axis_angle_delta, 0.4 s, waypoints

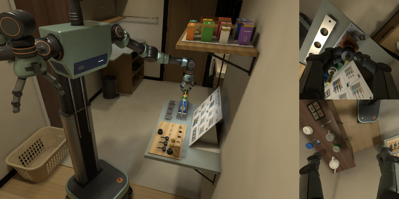R 331 -394 551, 0 0 -100, 0 100 0, 126, tips 0 -75 146, 12 74 147, -12 74 147. L 409 696 154, 0 0 -100, 59 81 0, 30, tips 0 23 146, 12 -24 147, -12 -24 146. Base. Camera 940 -649 882, -48 72 -51, 82 57 3

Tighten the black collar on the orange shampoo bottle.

right position: 0.0 0.0 0.0
left position: -0.1 0.0 0.2; rotation: 0.00 0.00 1.00 28.7; gripper: 3.1; thumb: 0.0 0.0 0.0; index: 0.0 0.0 0.0; middle: 0.0 0.1 0.0
base: 0.0 0.0 0.0
